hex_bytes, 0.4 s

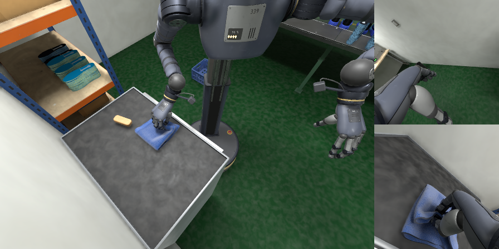R -130 694 437, -9 99 -10, -64 -13 -76, 3, tips 14 39 122, 17 57 125, 4 57 124, -12 54 122, -28 55 109. L 453 526 269, 0 100 0, -6 0 100, 96, tips 15 12 123, 21 -106 124, 4 -106 125, -13 -107 122, -28 -104 102. Camera 727, -2 84 54, 100 3 0

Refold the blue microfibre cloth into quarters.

7FD8187A9756801802FFF8068197F87FC7D97F08027D77F68007D48017FC7DA800800800800800800800000800800800800800800800800800800800800800800800
